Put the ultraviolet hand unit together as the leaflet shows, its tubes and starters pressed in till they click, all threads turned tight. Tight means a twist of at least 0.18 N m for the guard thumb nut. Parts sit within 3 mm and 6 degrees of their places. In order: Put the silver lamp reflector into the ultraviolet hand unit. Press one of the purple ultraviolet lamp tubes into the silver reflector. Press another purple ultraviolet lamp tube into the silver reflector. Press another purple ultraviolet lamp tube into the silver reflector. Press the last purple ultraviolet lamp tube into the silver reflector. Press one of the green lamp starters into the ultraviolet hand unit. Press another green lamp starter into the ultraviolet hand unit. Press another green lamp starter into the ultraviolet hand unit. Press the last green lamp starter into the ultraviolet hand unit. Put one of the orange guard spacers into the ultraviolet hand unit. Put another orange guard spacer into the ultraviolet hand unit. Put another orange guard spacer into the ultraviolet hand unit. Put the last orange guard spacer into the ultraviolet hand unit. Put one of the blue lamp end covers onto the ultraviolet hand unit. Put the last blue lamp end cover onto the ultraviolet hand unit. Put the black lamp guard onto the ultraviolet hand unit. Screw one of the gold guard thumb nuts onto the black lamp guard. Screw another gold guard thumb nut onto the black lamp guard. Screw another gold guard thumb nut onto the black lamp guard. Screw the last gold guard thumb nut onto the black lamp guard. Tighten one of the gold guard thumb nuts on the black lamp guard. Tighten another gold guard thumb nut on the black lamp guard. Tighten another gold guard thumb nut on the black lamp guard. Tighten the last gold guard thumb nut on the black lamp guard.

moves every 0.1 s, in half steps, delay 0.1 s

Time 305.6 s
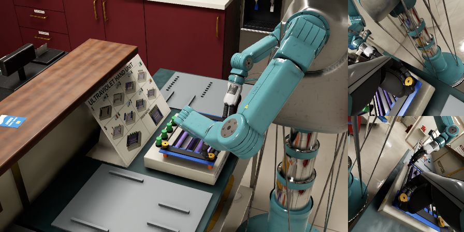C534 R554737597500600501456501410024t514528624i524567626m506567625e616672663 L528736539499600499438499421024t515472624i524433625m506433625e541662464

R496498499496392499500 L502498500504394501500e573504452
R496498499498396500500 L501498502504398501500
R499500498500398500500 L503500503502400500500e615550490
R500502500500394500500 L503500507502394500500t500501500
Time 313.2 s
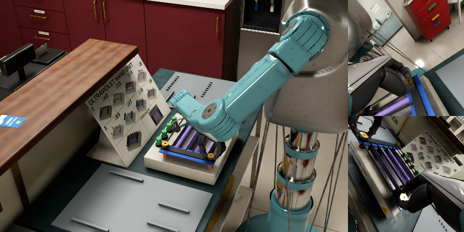C534 R554737596501600500400501506018t514531624i524564625m506565625e642688632 L528737539499600500404499526018t518469624i524435625m506436625e529665488

Rt501504499i500499499m500498499 L500500498500500500500t499495498i500502499m500502499
R500498502500494500500t499500500i500501500m500501500 L500500498500494500500t500501500i500499500m500499500
R498498501500460500500t500499500m500501500 L500498498500462500500t500501500i500499500m500499500
R498498500500422500500t500499500i500501500m500502500 L500498498500424500500t500501500i500498500m500498500
R500500500498398500500t500499500i500502500m500502500 L500500500500400500500t500501500i500498500m500498500
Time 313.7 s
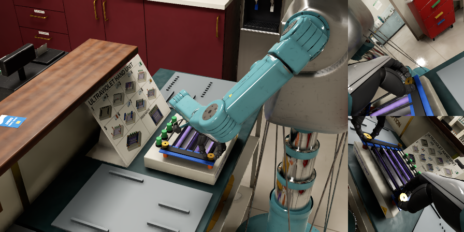C534 R554737596501600500400501495022t514529624i524565625m507566625e641687636 L528737539499600500401499516021t518471624i524434625m506435625e530665486

R500502502498396500500t500501500i500499500m500498500 L500502500502396500500t497501500i500501500m501500500e535492422
R499500504498432500500t501505499m500498500 L498502500502430500500t498496499i499501500m500502499
R500500502498478500500t502516496i499493499m499493498 L500500500502478499500t499484496i499507499m500508498
R502500499498534500500t503526491i498489497m499490496 L500500502500536500500t502473490i498512496m499513495
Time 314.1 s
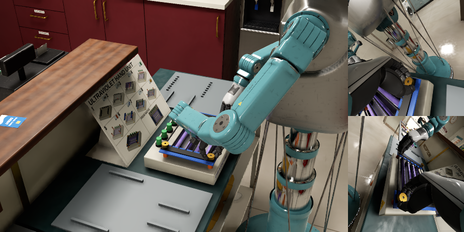C534 R554737597500600501423501436022t515528624i524565625m507566625e627678657 L528737539499600500411499454023t516471624i524434625m506433625e536664473

R501500496498578500500t502519494i499492497m500493497 L501500502500580500500t503470488i498515495m499514494
R500500498500602500500t503519494i498490497m500492497 L502500500500602500500t502472489m500513495
R499498498502604500500t505519494 L500498500500604500500t499475490i498513496m500510496
R500498500502572500500t506520493m500491497 L500498498498570500500t497477491i498512496m501508496
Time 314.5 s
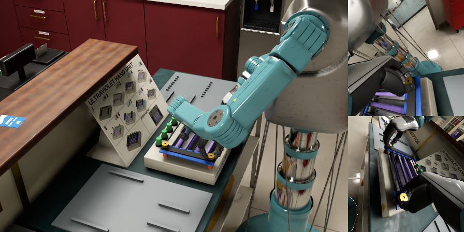C534 R554737597501600499403501474017t512531624i524564625m506565624e637685644 L528737539499600501400499496017t519468624i524435625m505437624e531665482

Rt507518494i498492497m500492497 L500500498498530500500t496480493i498511497m501507497
Rt508516495i498493498m500493497 Lt494483494i499510497m501506497
Rt509514496i499494498m499494498 Lt493485495i499509497m501504498
R500498502500502500500t508513496 Lt492486496i499509498
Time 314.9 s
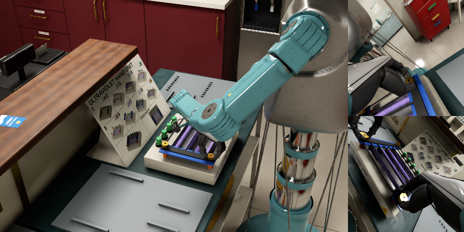C534 R554737596501600499400501505017t511532624i524564625m507565624e642688631 L528737540500600501404500527017t521468624i524434625m505438624e529665489

Rt504507498i499496499m500497499 Lt496492498i499505499m501502499
R499498498500498500500t499501500i499499500m501501500 L499498496500498500500t500499500i500501500m500501500
R499498498500478500500t498499500i499500500m501502500e488494534 L499498496500480500500t501500500i500499500m500499500
R499498498500442500500t499499500i500501500m500503500 L501498496500442500500t501501500i500498500m500499500
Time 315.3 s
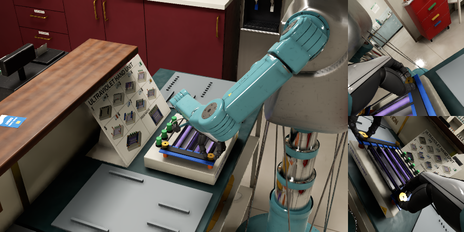C534 R554737597501600500400501505019t512531624i524565625m507564624e642688632 L528737540500600501403500526018t520469624i524434625m505437625e529665488

R500498498500410500500t500499500i500502500m500503500 L501498496500408500500t500501500i500498500m500498500
R500500500498394500500 L501500496500392500500t501501499i500498500
R499502504498412500500t504502500i499500500m500501501 L499502498500410500500t495499500i500505500m501499501e531490431
R499500506498454500500t504511498i499495499m499497500 L498502500500452500500t496492498i499504499m501503499
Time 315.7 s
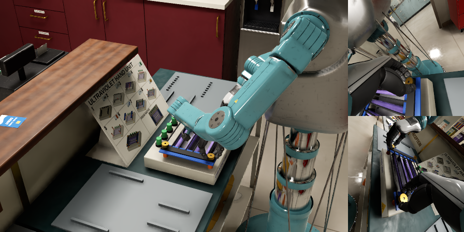C534 R554737596501600500413501451024t511528624i524567625m507568624e632682652 L529737539499600500404499472023t520471624i524432625m505435625e534665477

R500500500498506500500t505521494i499490497m499491497 L498500501500506500500t498481495i499509498m501508497
R500500498500558500500t504525492i499488497m499489496 L500500500500558500500t501476491i498510496m500512495
R499500496500592500500t504522492m500492497 L500500502500592500500t501478492i499509497
R499500496500608500500t506523492i498489497m500492497 L501500502500606500500t499478492i499510497
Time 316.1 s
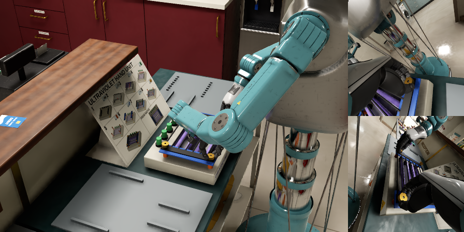C534 R554737597501600500414501449017t512532624i524564625m506564624e631681653 L528737539499600500405499469017t519468624i523436625m506435625e534664476

R500498500500590500500t506513496i499495498m500495498 L500498500500588500500t497488496i500506498m500505498
R500498502502550500500t504501500i500501500m499499500 L500498498498546500500t496499500i500501500m500499500
R500498502502498500500t504498501i500502500m499500500e496498509 L500498498498494500500t495502500i500499500m501497500
R500496500500446502500i500503500m500501499e470480581 L500496498500444500500t495502500m501497500
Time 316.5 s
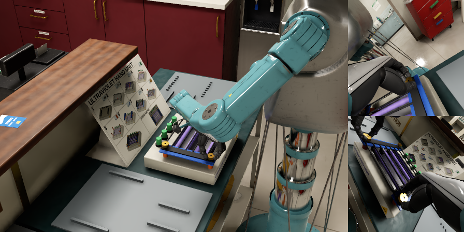C534 R554737597501600499400501503017t507532623i525563625m506566624e642688632 L529737539499600500403499525017t524467624i524435625m505437624e529665488

R500498500500410502500t504498500i500503500m500502499 L500498500500410500500t496502500i500498500m501497500
R500500500500394500500m500501500 L500500500500396500500i500499500
R500502502498412500500t505502500i499497501m500498502 L500502500502412499500t495501501i500503501m500503501
R499500504498454500500t504500501m500498502 L499500498502452499500
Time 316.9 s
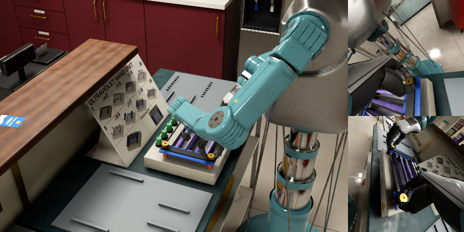C534 R554737596500600501413501451023t511529624i525567625m506567624e632681653 L529737539499600499404499471023t519471624i524433625m507433625e534665477

R500500500498506500500m500496500 L500500500502506500500t497501500
R500502498500558498500t502507499i499498499m500498499 L500502500500560502500t500491497i499503498m500503498
R500502498500594498500t502515496i499494498m500495498 L500502500500594500500t501482494i499507497m499507496
R500500500500608500500t502516495 L498500501500606500500
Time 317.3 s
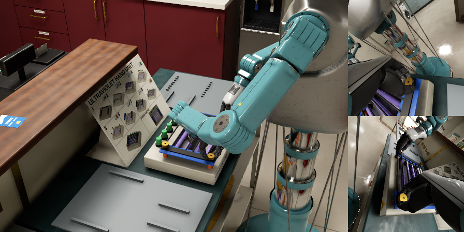C534 R554737596501600500414501449021t514529625i524564626m506565625e631681654 L529737539499600500405499469021t516471624i524436626m507435626e534665476

R500498500501590502500t504514496i499493498m500494498 L500498502498588500500t499482494i499507498m500507497e468494564
R500498500501550502500t506512497i499494498m500494498 L500498500498548500500t496481493i499510497m500508497
R500498502502518500500t508510498i499495499 Lt494481493
R499500504i499497499 Lt492482494
